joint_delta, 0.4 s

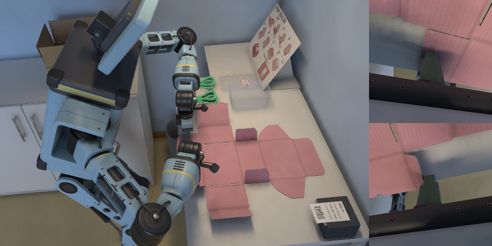R joints 88 50 -86 127 67 -86 71, 366 -191 70, 1 2 -100, 11 -99 -2, 0. L joints 98 39 -110 125 62 -74 100, 332 146 15, 1 0 -100, 12 -99 0, 0. Torso joints 439. Base. Camera 429 -1000 1172, -7 72 -69, 100 4 -5

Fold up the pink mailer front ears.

R485466521496526565516501 L493499496492491509498501 B500500500
